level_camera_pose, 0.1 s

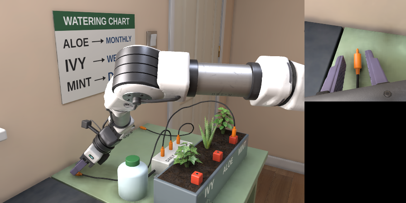R -252 462 779, -70 71 10, 14 0 99, 34. Base. Camera 492, 0 29 96, 100 0 0
R437615445430571510514500599034 B500500500

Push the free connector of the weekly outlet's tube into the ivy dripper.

R437618445430571510514500599034
